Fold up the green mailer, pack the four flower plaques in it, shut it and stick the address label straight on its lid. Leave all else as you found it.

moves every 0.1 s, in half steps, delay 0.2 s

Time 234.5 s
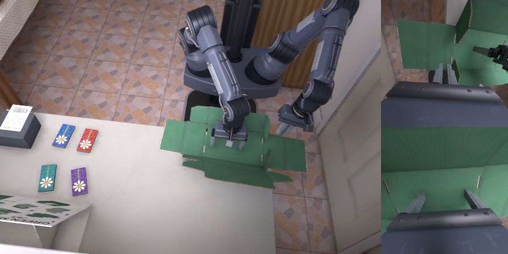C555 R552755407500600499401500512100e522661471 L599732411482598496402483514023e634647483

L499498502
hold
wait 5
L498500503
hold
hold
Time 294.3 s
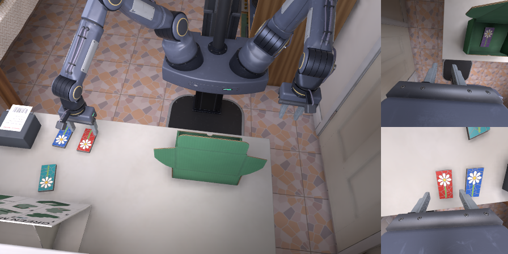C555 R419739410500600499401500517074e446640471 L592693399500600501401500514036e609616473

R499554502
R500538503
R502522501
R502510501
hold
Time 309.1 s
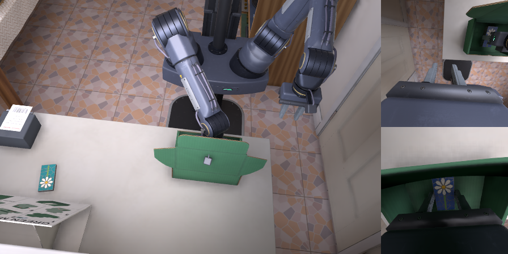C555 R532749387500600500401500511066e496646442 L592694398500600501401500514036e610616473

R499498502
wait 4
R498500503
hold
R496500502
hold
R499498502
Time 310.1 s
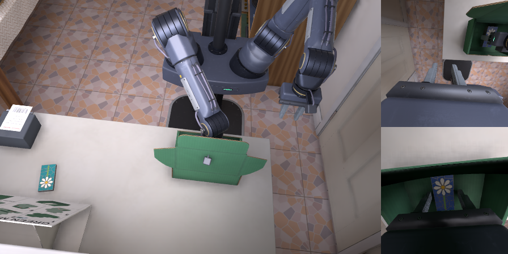C555 R532749387500600500401500511066e496646442 L592693398500600501401500514036e610616473

R500488503
R499444502e486480515
R495400504498500499508
R474392505
R449420512
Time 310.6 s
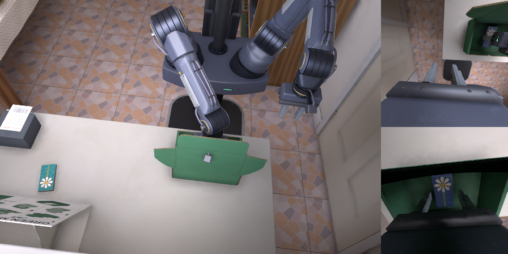C555 R531739387500600499401500511066e494641445 L592694398500600501401500514036e610616473

R411454515497498500500
R383484519492494501500
R368498519489494502500
R364500515487492500500
R364502511487492500500
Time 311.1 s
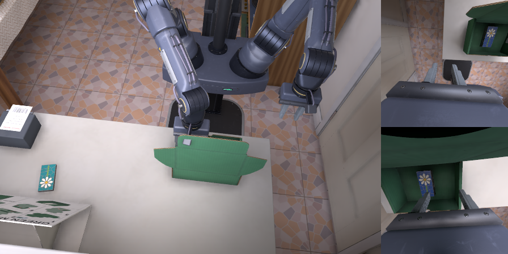C555 R508728391500600494400500508074e479632457 L592693398500600501401500514036e609616473

R368504509486492502500
R365508506486492502500
R366510502487492500500
R370512497487494500500
R366512492486494502500
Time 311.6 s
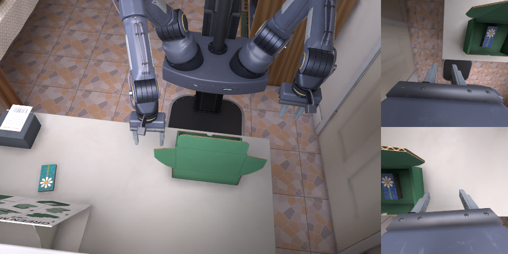C555 R473730392500598482400501501074e463630468 L592693399500600501401500514036e609616473

R368510489484492501500
R368512486486492499500e436534515
R370512483486492499500e434542511
R371512478486492499500e438548506
R369510474486492499500e439556502
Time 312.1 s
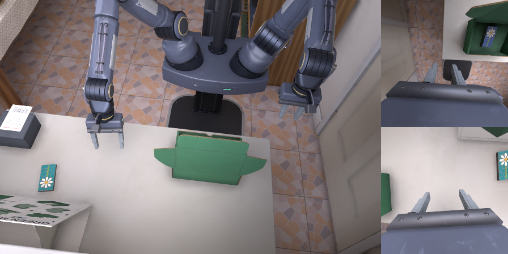C555 R439733389502595470400501494074e448636473 L592693399500600501401500514036e610616473

R375512473487494500500e441566496
R373512469487494500500e444576488
R376512465490496500500e452586477
R386508465494498501500
R398508466
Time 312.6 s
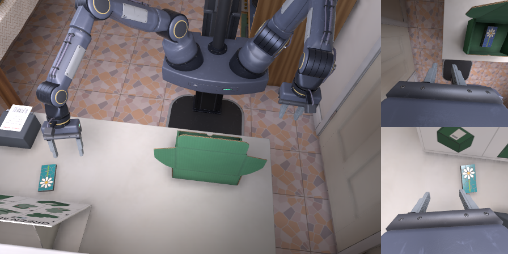C555 R405737381505592460401501488074e433654471 L592693399500600500401500514036e610616473

R432506477
R474502491
hold
R502494501
hold
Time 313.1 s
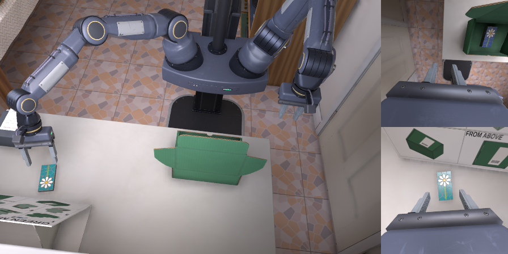C555 R391738376505591460401500488074e430669464 L592693399500600500401500514036e610616473

hold
R501520498
R502548494
R501564496
R501560498
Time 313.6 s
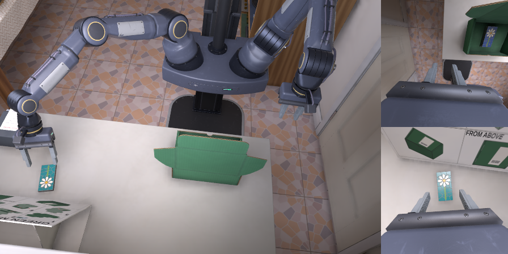C555 R390743375505591460401500488074e430671463 L592693399500600500401500514036e610616473

R500540500
R502526501
R502512501
hold
hold
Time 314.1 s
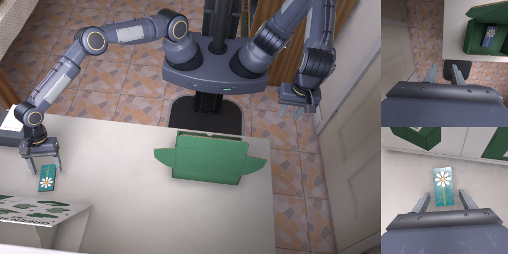C555 R390754375505591460401500488074e429677461 L592693399500600500401500514036e610616473

R503498502500500500460
R502498501500500500460
R502496501500500500460
hold
R503498502500500500460
R502498501500500500490
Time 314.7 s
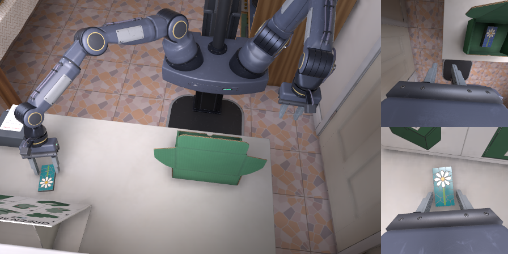C555 R390754375505591460401500488050e429677461 L592693398500600501401500514036e610616473

R502498501500500500490
R502498501499500502490
hold
hold
hold
hold
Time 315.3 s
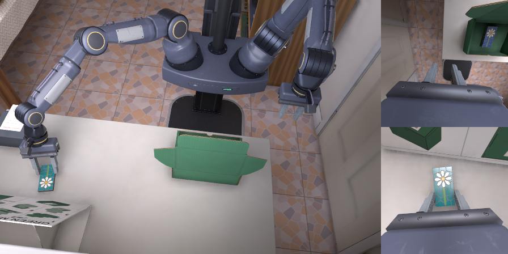C555 R390754375505591460401500488049e429677461 L592693398500600501401500514036e610616473

hold
R513456510
R528418519
R552418537
R579454552501502498500
R597474561501504498500
R608474563500506500500
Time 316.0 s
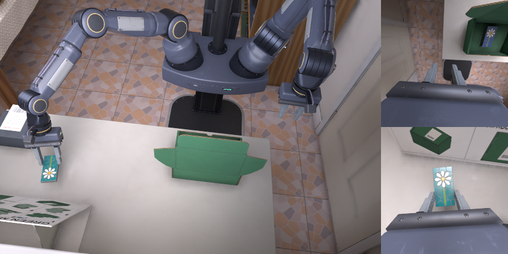C555 R400741381504591459401500489049e431658470 L592693399500600501401500514036e610616473

R616476562500506500500
R621474559501506498500
R623476550501506498500
R626476545501506498500
R627476541501506498500
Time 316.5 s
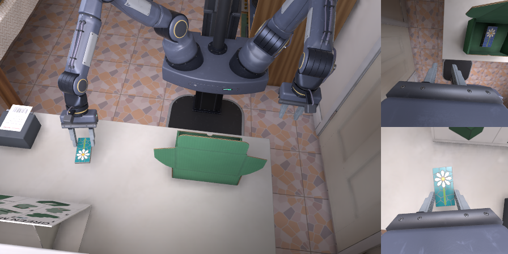C555 R429735396502591459400500495049e443635482 L592693399500600501401500514036e609616473

R628474533500506500500
R631474526500506500500
R631474519500508500500
R630476513500508497500
R628476506500508497500
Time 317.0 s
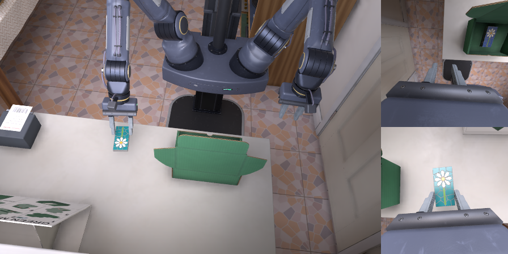C555 R462729403499591459400499501049e460622485 L592693399500600501401500514036e609616473

R628476499500508500500e551486486
R630476493500506500500
R632480487500506500500
R630488480500506500500
R630498473498506499500
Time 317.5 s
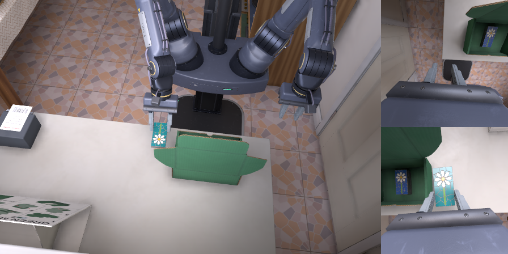C555 R495724403497591459400500507049e475619481 L592693398500600501401500514036e609616473

R626508469500506497500
R621516466
R614524465
R583544473
R540568487
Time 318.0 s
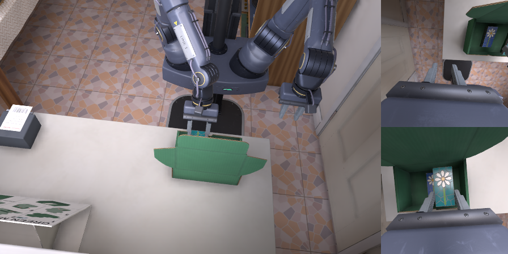C555 R527727394496592460401500511049e495623467 L592693398500600500401500514036e609616473

R506578499
R498570503
R498548503
R496530502499500502517
R496514502
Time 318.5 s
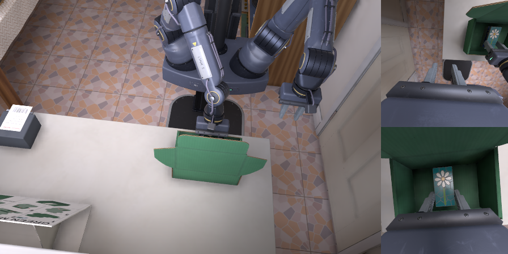C555 R533744392496592460401500511049e506630458 L592693398500600501401500514036e610616473

hold
hold
hold
hold
hold
